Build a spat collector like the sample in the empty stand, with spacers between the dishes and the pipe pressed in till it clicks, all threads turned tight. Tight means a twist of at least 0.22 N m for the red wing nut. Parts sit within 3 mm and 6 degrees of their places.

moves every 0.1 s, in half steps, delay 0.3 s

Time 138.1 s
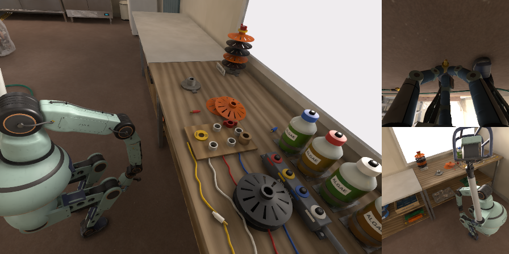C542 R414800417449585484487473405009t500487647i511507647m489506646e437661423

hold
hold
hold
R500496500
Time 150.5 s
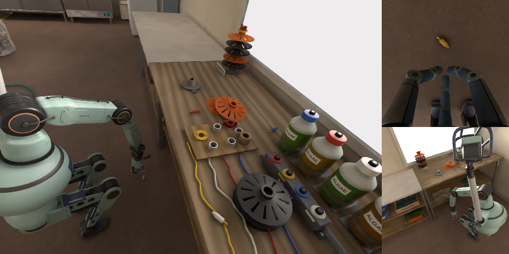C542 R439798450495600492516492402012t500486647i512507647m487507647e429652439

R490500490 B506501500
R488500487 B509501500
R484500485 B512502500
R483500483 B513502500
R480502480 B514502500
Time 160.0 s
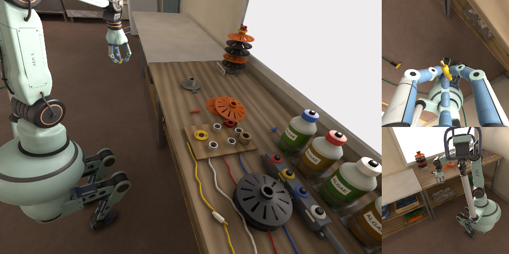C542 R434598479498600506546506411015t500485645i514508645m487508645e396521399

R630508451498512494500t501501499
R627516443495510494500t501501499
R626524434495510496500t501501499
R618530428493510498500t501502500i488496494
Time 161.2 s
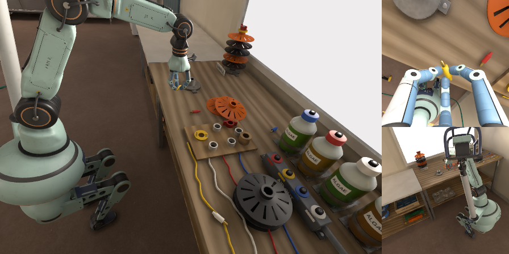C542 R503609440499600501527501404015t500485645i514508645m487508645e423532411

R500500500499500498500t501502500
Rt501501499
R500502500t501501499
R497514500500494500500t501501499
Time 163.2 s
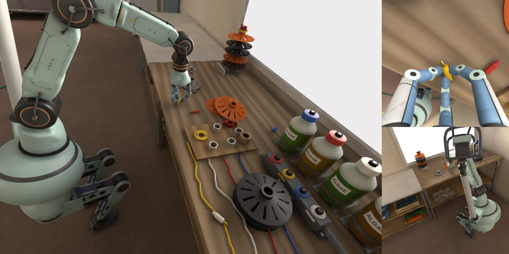C542 R503622437500600500538500408015t500485645i514508645m487508645e425533411

R500508500t501501499i488496494
R500506500t501501499
R500506500t501500499i489497495m507500497
R500508500t501500500i491497496m505500498
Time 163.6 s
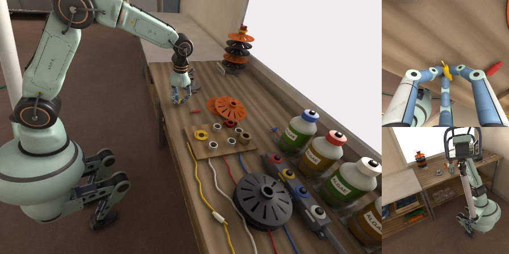C542 R503624437500600500538500408015t500485645i514509645m486508645e425533412

R500508500
R500506500i490497495
R500500500i489496495m507500498
Rt501501500
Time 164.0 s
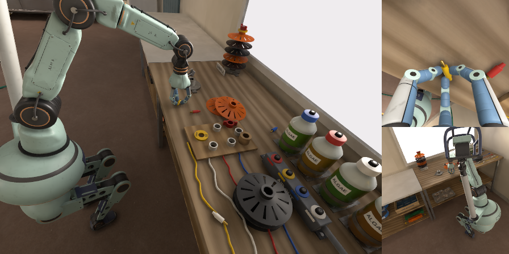C542 R503625437500600500538500408015t500485645i514509645m486508645e426534412

Rt501501500
Rm507501497
hold
Rt501501499
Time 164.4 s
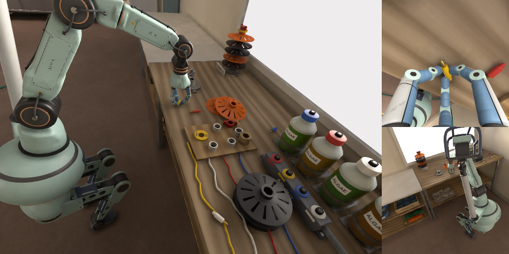C542 R503625437500600500538500408015t500485645i514509645m486507645e426534412

Ri493497497m505500499
R500500500t501500500i498499499m501500500
R500496500t500498500i502501500m498501500
R500490500t500496501i503502500m497502500
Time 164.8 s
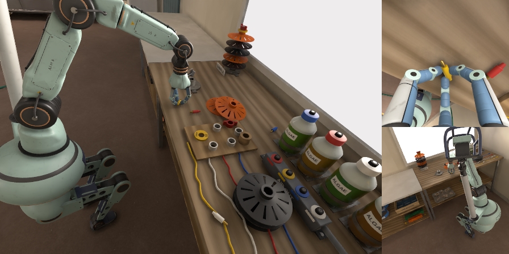C542 R503625437500600500538500408015t500485645i514509645m486508645e426534412

R500482500t500498500i500501500m499501500
R500466500t500496500i503502500m497502500
R500454500t500490501i508504501m492505501
R500448500t500488501i510505501m490506501
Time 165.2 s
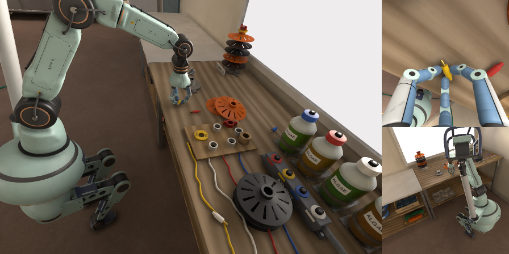C542 R503623437500600500538500408021t500482646i516510645m484509645e425533411

R500448500
R500460500t500494500i506503500m494504500
R500478500i504502500
R501490502
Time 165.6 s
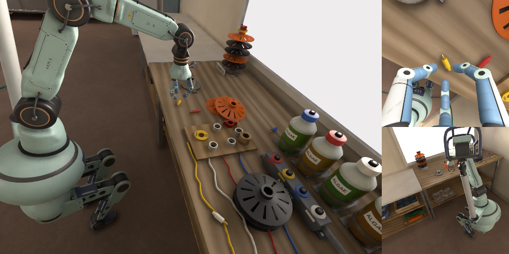C542 R503612437500600500538500408041t500471646i524515646m475514646e423532410

hold
R500500500
hold
R500494500500502500500t500496500i503502500m497502500
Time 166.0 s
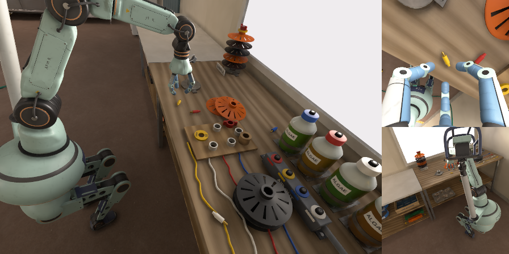C542 R503609437500600500539500408049t500468646i528516646m472516646e422531410

R500480500500512500500
R500462500500522500500t500497500
R500442500500526500500i501500500
R500432500500524500500
R500444500500514500500
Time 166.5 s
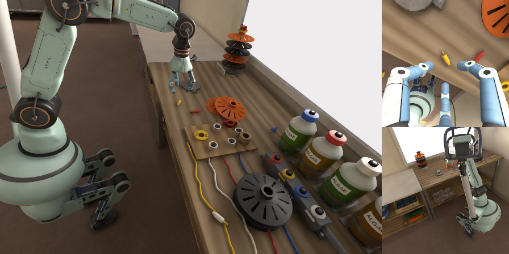C542 R503604437500600500530500405055t500464646i531518646m469518646e422531410

R500464500
hold
R502496499
hold
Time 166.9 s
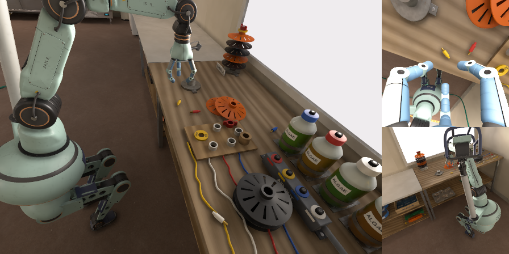C542 R503592437500600500519500402056t500464646i531518646m469518646e421531410

hold
hold
B502496500
B506490500
B509483500
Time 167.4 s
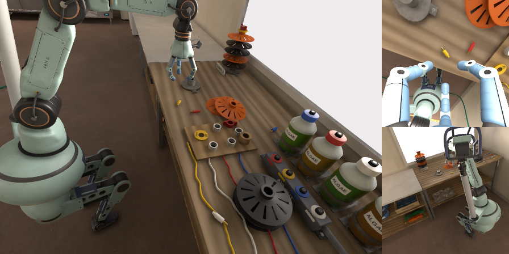C542 R503592437500600500520500402056t500464646i531518646m469518646e421531410

R503502500 B512478500
B515473500
B517470500
B518468499
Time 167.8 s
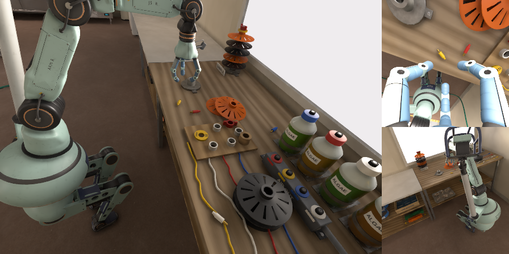C542 R510592434500600500520500402056t500464646i531518646m469518646e428531407

B518466499
B519465500
B519466500
B517469500
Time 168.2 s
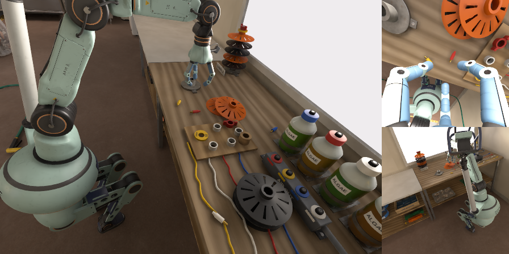C542 R524592428500600500519500402056t500464646i531518646m469518646e443531401

B515473500
B513477500
B510482500
B507487500
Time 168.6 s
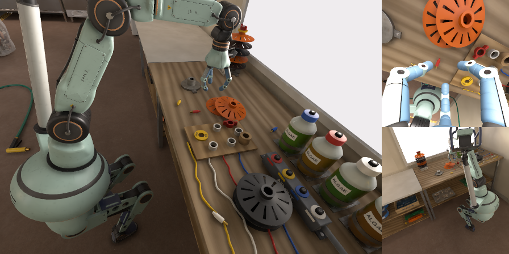C542 R539592422500600500519500402056t500464646i531518646m469518646e458531395

B504493500
hold
hold
hold
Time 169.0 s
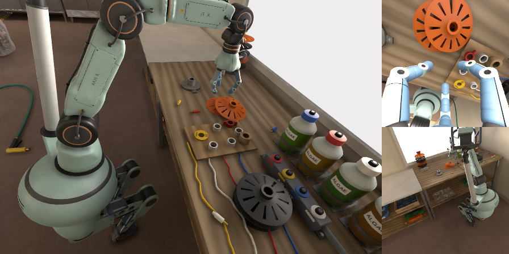C542 R546592419500600500519500402056t500464646i531518646m469518646e464531392

hold
hold
hold
R516506505504504505500
R537512510508510511500
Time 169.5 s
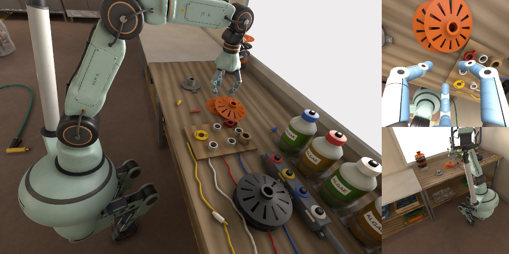C542 R546592419500600500519500402056t500464646i531518646m469518646e464531392

R560522518513516518500
R574528523517520520500
R573540525515518517500
R562548526511514512500
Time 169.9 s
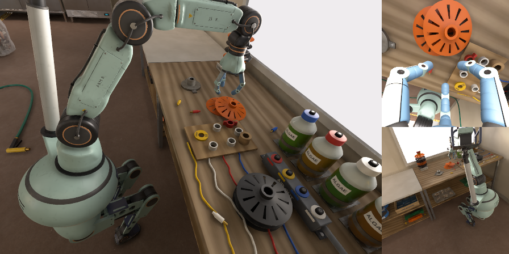C542 R553594422492600506512507401056t500464646i531518646m469518646e476538394

R542544523508508507500
R525534517
R509518508500500500500
R502506503
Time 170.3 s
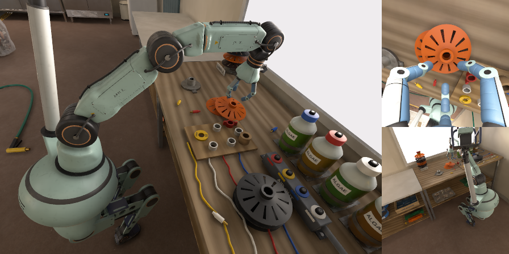C542 R566603427483597515501516401056t500464646i531518646m469518646e494556395

hold
hold
R498510501499500498500
R498524504
R495534506
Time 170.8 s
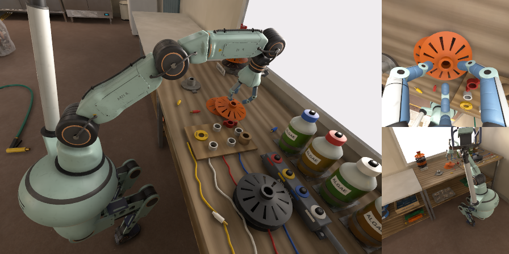C542 R568605428483597515501516401056t500464646i531518646m469518646e496558396

R494538505
R494532505
R495524504t500505500i495497500m505497500
R497514502t500511500i490494500m510494500
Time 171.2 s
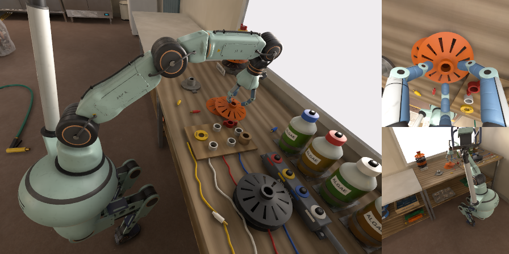C542 R567611429484598515501515401056t500464646i531518646m469518646e494556396

Rt500511500i490494500m510494500
Rt500511500i490494500m510494500
Rt500502499i497498499m503499499
Rt500505498i492496497m508496497
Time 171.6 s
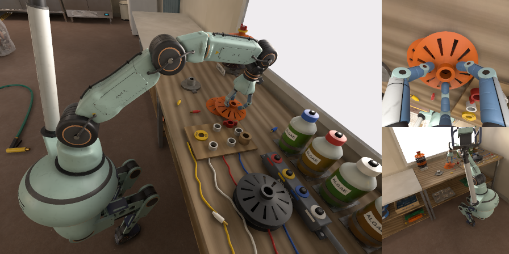C542 R566615430484598515501515401042t500471646i525514647m475514646e493555397

Rt500510495i486492493m514492493
Rt500512495i484491492m516491492
hold
hold
Ri485492493m514492493
